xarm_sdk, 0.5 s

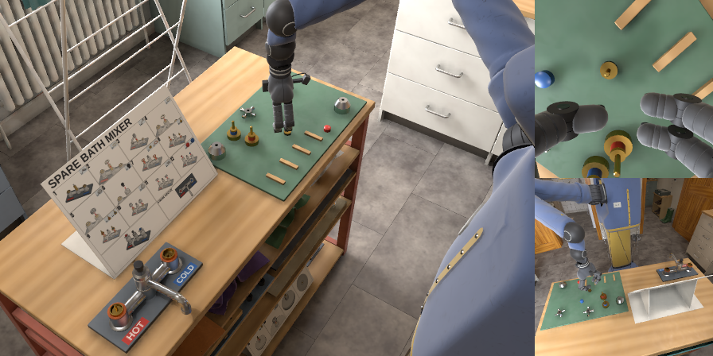R 739 -396 81, 0 0 -100, -61 79 1, 27, tips 0 -26 159, 15 23 160, -15 23 160. Base. Camera 175 694 1192, 33 -58 -74, -88 -48 -1
arm.set_servo_cartesian([739.5, -395.7, 80.9, 179.6, 0.0, -142.1])
arm.set_gripper_position(148)
arm.move_thumb(0.0, -25.6, 158.6)
arm.move_index(15.2, 23.5, 160.0)
arm.move_middle(-15.2, 23.4, 160.3)
base.move(0.0, 0.0, 0.0)

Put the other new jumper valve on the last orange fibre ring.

arm.set_servo_cartesian([732.6, -430.4, 54.9, 179.9, -0.3, -142.2])
arm.move_thumb(0.0, -25.9, 158.5)
arm.move_index(15.2, 23.0, 159.9)
arm.move_middle(-15.2, 23.5, 160.2)
